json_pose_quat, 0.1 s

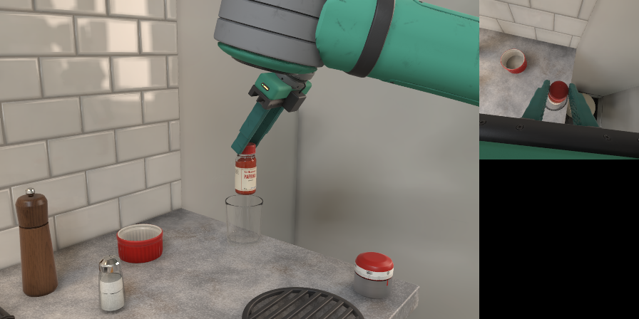R 693 -55 212, 57 4 -82, 7 -100 0, 38. Camera 119 641 399, 63 -74 -24, -76 -65 0
{"arm": {"position": [0.693, -0.055, 0.212], "rotation": [0.010, -0.953, -0.033, -0.302], "gripper": 0.038}}

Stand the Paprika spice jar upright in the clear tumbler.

{"arm": {"position": [0.694, -0.053, 0.210], "rotation": [0.011, -0.953, -0.035, -0.302], "gripper": 0.028}}
